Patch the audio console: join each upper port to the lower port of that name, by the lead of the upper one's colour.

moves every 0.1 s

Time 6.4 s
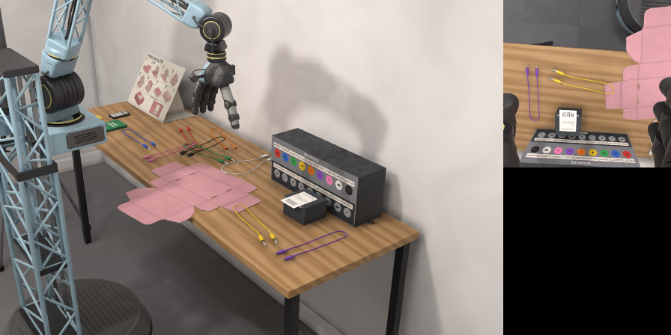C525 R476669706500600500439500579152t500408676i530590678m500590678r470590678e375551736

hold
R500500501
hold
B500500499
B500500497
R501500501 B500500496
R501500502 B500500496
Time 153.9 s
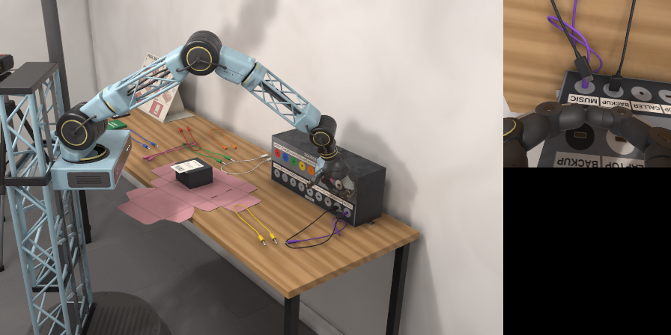C525 R580750721528594519436504576000t500486658i530625657m500508660r470624657e465620712

R504501505t500505499
R504501504t500501498m500497498r500499501
R503500503t500501498i500497503m500496498r500497503
Rt500501498i500495505r500496504
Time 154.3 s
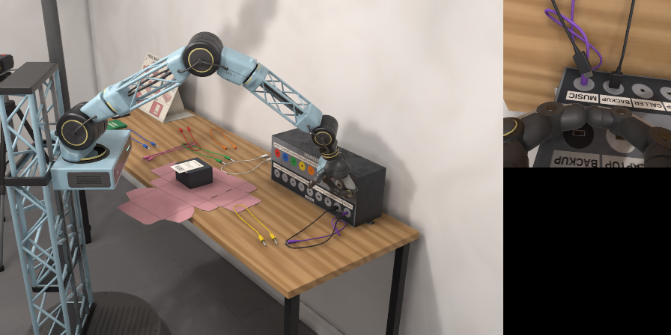C525 R582750723528594519436503576000t500488658i530624657m500508660r470623657e466621713

Rt500502499i500494505r500495505
Ri500495504r500493506
Ri500496503r500492506
Rt500502499i500496503r500496503
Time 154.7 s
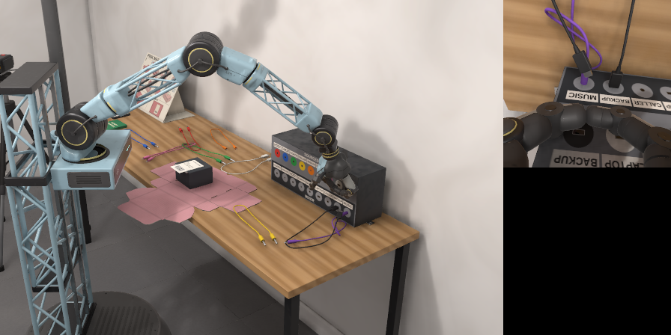C525 R582750723528594519435503576000t500488658i530617663m500507660r470617664e466621713

R499500499t500499499i500499500m500501499r500499500
R498500498t500493500i500505496m500508500r500505496
R496499496t500489501i500509493m500513500
R493498495t500491500i500508493r500508494
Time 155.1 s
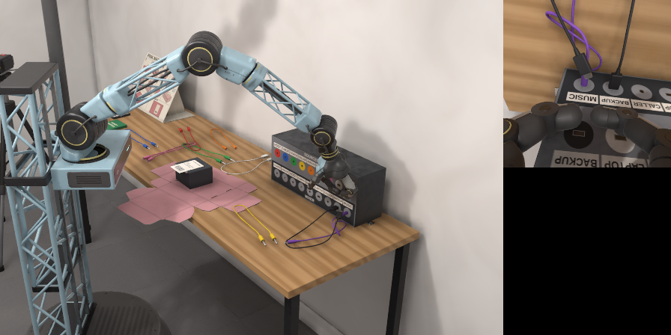C525 R581750722528594519436504576011t500481658i530622659m500516660r470620661e465620712

R492497494
R492498494
R494498495
R496499497
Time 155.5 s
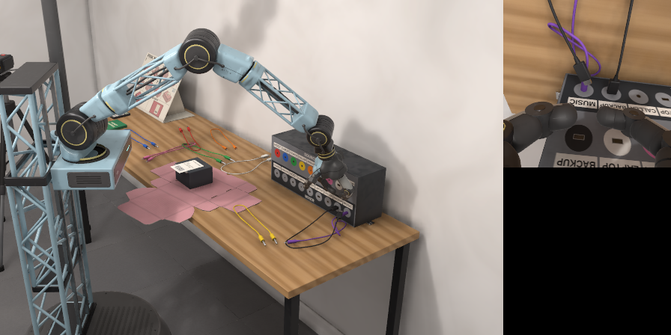C525 R578749720528594519436504576019t500477657i530624657m500520660r470625657e463618711

R498499499
hold
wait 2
R499497500
R498494499
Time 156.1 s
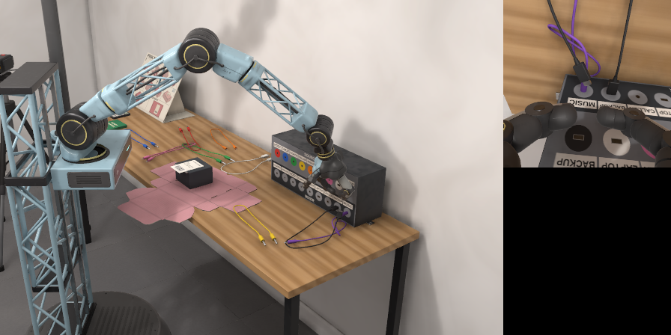C525 R578748720528594519436503576020t500477657i530624657m500520660r470625657e463617710

R496488497
R494485495t500503500m500498500
R491484493501498500500t500506500m500495500e491488496
R489485490501495500500
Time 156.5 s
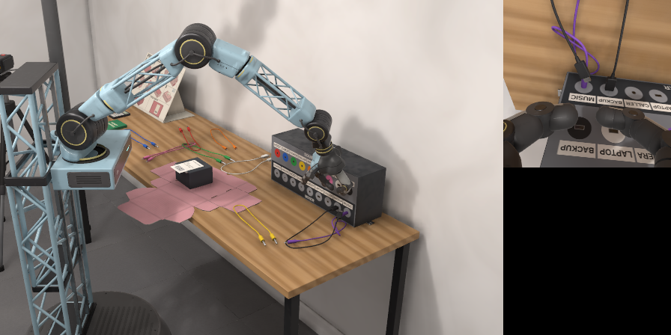C525 R575743718528594520435503576016t500479657i530624657m500519660r470625657e460613709

R491489488502491501500m500495500
R493492487502488501500t500503500m500495500
R497497489503485502500t500503500m500495500
R501500492503483502500t500503500m500495500e505518472
